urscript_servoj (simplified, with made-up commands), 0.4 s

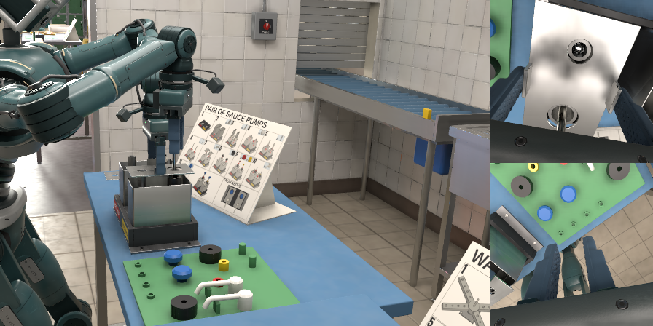R joints 107 67 -83 109 -76 109 -120, 398 -324 317, 0 1 -100, -27 -96 -1, 26. L joints 112 3 -107 99 -70 72 99, 367 -64 200, 1 -2 -100, -17 99 -2, 91. Torso joints 425. Base. Camera 318 -1485 623, 18 94 -28, 98 -18 4
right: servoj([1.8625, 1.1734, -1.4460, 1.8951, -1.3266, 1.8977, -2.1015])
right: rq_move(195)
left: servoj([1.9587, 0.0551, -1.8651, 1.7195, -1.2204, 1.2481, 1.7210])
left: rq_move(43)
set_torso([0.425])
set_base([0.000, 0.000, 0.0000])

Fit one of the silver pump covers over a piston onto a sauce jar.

left: servoj([1.9527, 0.0543, -1.8711, 1.7218, -1.2274, 1.2412, 1.7247])
left: rq_move(70)
set_base([0.000, 0.000, 0.0001])
